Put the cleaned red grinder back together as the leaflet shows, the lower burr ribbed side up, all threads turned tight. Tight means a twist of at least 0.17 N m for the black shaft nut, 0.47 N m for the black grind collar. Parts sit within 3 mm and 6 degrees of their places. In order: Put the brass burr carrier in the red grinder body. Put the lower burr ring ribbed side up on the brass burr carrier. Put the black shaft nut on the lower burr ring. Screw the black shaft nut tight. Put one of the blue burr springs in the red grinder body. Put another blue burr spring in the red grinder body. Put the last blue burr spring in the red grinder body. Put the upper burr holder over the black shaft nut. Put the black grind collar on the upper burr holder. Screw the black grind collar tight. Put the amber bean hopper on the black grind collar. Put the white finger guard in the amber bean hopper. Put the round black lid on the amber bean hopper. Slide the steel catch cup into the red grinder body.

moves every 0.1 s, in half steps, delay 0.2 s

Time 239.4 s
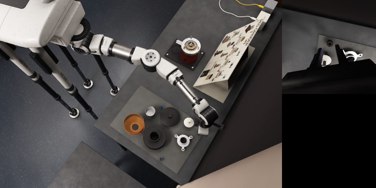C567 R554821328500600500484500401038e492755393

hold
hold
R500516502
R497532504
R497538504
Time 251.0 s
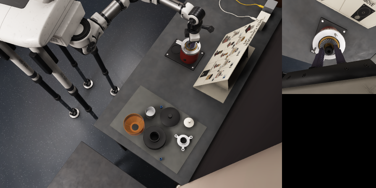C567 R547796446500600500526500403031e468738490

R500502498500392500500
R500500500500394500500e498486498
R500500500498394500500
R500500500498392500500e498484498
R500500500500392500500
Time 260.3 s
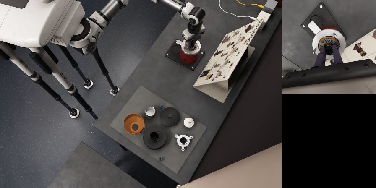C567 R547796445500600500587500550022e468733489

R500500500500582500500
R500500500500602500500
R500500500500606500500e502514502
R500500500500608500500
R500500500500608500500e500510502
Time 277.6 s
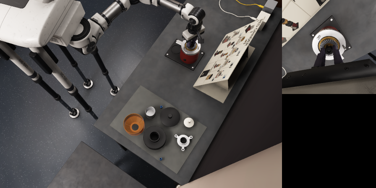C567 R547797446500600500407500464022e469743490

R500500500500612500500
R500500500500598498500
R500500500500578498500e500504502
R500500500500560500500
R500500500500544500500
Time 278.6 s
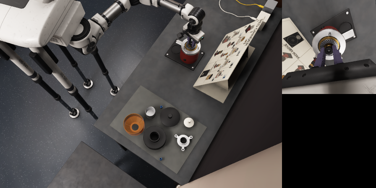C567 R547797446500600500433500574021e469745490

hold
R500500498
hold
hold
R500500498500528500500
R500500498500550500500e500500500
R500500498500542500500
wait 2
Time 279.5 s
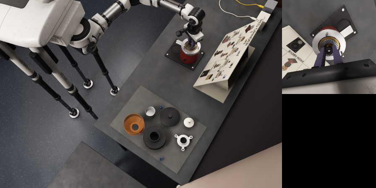C567 R546797445500600500451500587022e469745490

hold
R502500498498502500510
R502500498498502500509
hold
hold
hold
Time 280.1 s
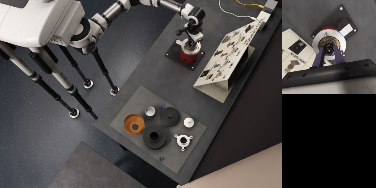C567 R547797445500600500452500588032e469745490

hold
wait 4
R498500502
hold
hold
hold
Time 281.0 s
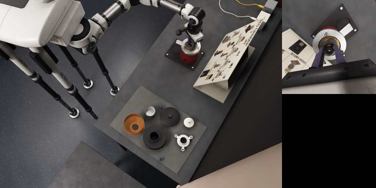C567 R546797445500600500453500588031e469745490

R500478500
R497458495
R481450474500498502500e501468494
R464460447497496504505
R449482424497494504500
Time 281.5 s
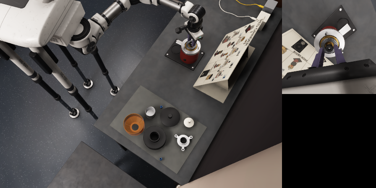C567 R545790443500600499452500588031e469742490

R440504414495492505500e508502493
R435518409494492507500e510508492
R436518407494492507500e515510487
R434518404494492507500e518510483
R434518406494492507500e521510480
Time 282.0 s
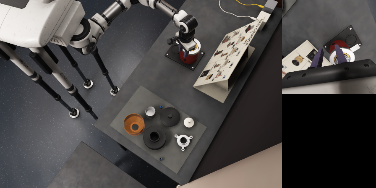C567 R530790421496600496446502584036e471742488

R435520409494492507500e523512476
R436518407494492507500e526514473
R436518407494492507500e530512465
R436518407495492505500e531508461
R435518409496492507500e534510454
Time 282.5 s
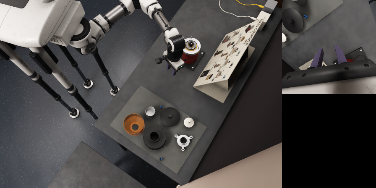C567 R514795397491599491440502580036e477745481

R433516408496492507500e535510450
R436516407494492507500e533508450
R436518407494492507500
R436518407494492507500
R435518409494492507500e532512435
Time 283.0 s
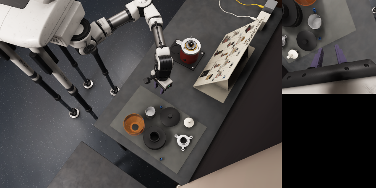C567 R497800372486598486434501575036e486747468

R439516412497494505500
R443516419497494505500
R459522440
R476524466497496504500
R491516486
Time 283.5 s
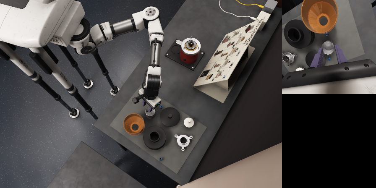C567 R483805351482597483430500572036e494750451

R497506495
hold
hold
R496516497e502500500
R493532494
R491546492
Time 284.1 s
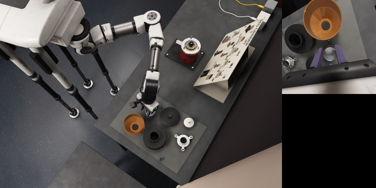C567 R481808349482597482429500571036e494752449

R489552492
R490554490
R488554489
R491546492e502516492
R493536494
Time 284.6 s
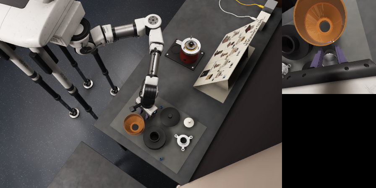C567 R479820347482597482429500571036e495759447

R495528495
R495524495
R498516498
hold
R500500500
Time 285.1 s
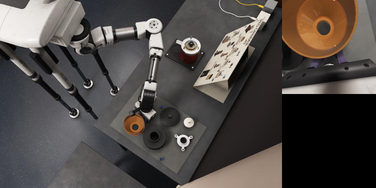C567 R477828345482597482429500571036e495762445

R500500500500500500465
hold
hold
hold
hold
hold
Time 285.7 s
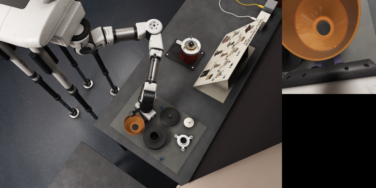C567 R477828345482597482429500571012e495762445

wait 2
R504478503
R509454508
R512436513
R513430515e498462520
R518426520502494500500
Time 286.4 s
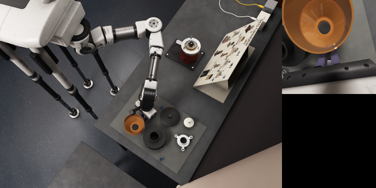C567 R479819347482597482429500571012e495759447

R525428526502488498500
R535448540506476499500
R544472552508468500500e484470546
R549486557508462500500e481474553
R551488558508460500500e479476551
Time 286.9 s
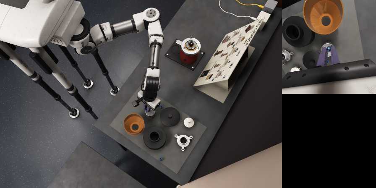C567 R486806356485597483419498559012e492749455

R549488557507460497500e478478548
R549488557507460497500e476476546
R549486557507460497500
R551488560506460499500
R551488560505460497500
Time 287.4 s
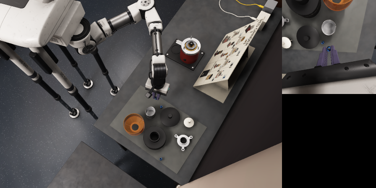C567 R499802371493599484404497526012e486743468

R549488557505460497500e473478539
R549486557505460497500
R549486557505460497500
R549486557503462496500
R551486558501462496500e476486528
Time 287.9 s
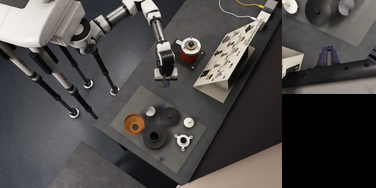C567 R512799386500599487401499490012e480739477

R551486558501460496500e476484526
R549488557501460496500e477484524
R549488557501460496500e477486524
R549486559499460496500e479490520
R549486559499460496500e479492520
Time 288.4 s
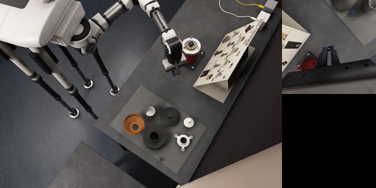C567 R525796401507599489410502456012e473736484

R549486557499460496500e482492517
R550488555499460496500e485492513
R551486558497460495500e485492513
R549486559495460495500e485496513
R549486559495460495500e488494510
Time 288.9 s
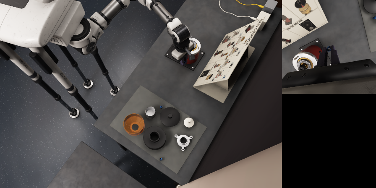C567 R537792417515599491432504427012e469734488

R549486557495460495500e491492506
R549486557495462495500
R549486557495462493500
R547490557495462493500
R540500545495470495500
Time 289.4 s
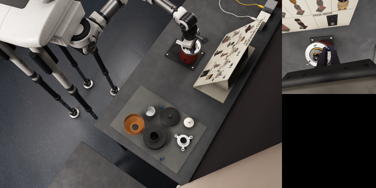C567 R550788432522597493462502408012e466733491

R528510532496478497500
R515510515
hold
hold
hold
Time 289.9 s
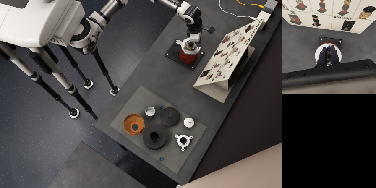C567 R556789439525597495478500402012e466735491

R498512502e498498502
R498526502e497506504
R498534502e499514504
R498536500e502514502
R500530500
R500522500
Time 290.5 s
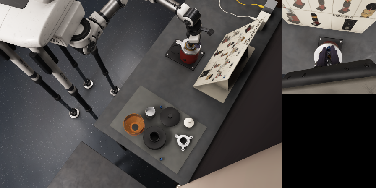C567 R556795439525597495478500402012e466737492

R500512500
hold
hold
R500500500500498500510
R500500500498498500508
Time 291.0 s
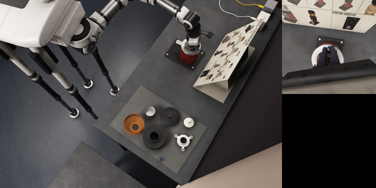C567 R556798439525597495478500402012e466738492

R500500500500500500500
hold
hold
hold
hold
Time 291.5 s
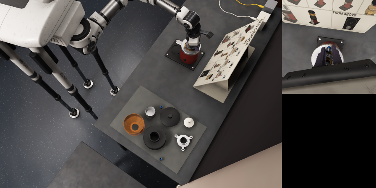C567 R556798439525597495478500402020e466738492

hold
R500476500
R497456495
R479456471498508500500
R459474442498516500500e496482499
R445502421500520500500e501488496
R439526412500522500509e508502493
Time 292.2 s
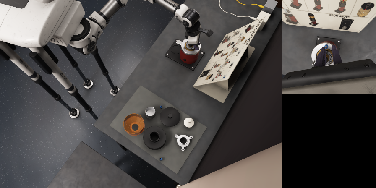C567 R550791432525596492471500404020e465735492

R435540409500522502500e511516494
R435540409498522500500e517512487
R436538407498524500500e519512486
R435538409498524500500e525516479
R435538409498524500500e530518472
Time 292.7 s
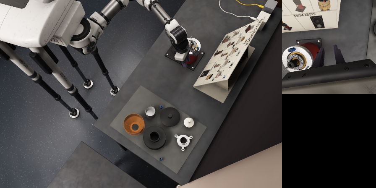C567 R534800407524596487452500412029e469736489

R435538409498524500500e534516466
R437538409498522500500e536518463
R437538409498522498500e537518461
R435538409498524498500e541522451
R435538409498524498500e542522445
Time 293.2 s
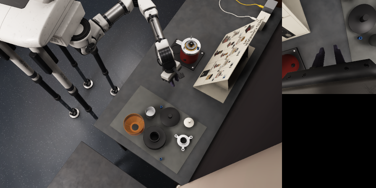C567 R520809386522596482437500422029e477741481

R437536411498522498500e541520443
R443536421496520497500e535522440
R459534442498514500500
R476530466498508500500
R491518486
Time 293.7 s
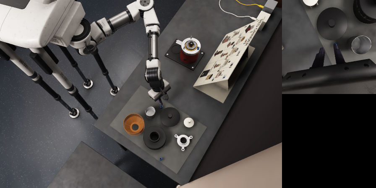C567 R505819365520595477424500435029e487746467

R497508495
hold
hold
R500514502
R500530502
R500536500
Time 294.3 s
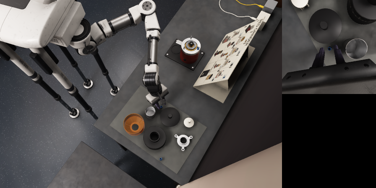C567 R504822363520595476423500436029e488749465

R500532500500502500500
R500518500
hold
R500500500
R500500500500500500472
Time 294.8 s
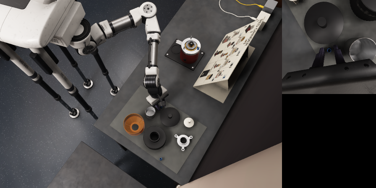C567 R504829363520595476423500437029e488753465

hold
hold
hold
hold
hold
hold
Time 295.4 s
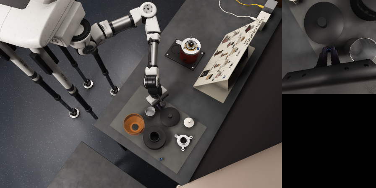C567 R504829363520595476423500437012e488753465

hold
R501480504500498500500
R506460511500492500500
R516454532501482504500e488468520
R526460552502470509500e481466533
R530466563504464509500e478470536
R532468564503462507500e476480536
R531468566503462507500e474480535
